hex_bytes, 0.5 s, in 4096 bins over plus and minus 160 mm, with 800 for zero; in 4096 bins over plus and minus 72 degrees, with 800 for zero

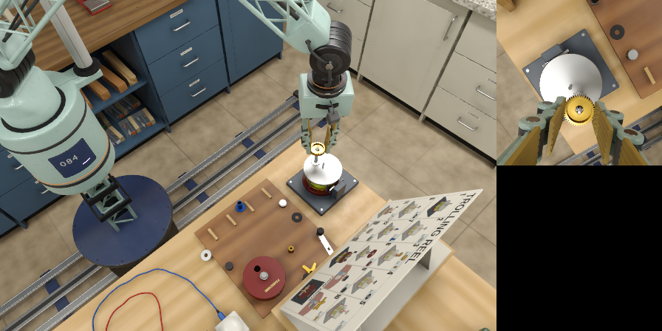R 137 878 639, 0 100 0, -100 0 -1, 40. Camera 1056, -6 83 55, 100 7 0

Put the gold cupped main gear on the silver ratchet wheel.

801802A82800800800D20
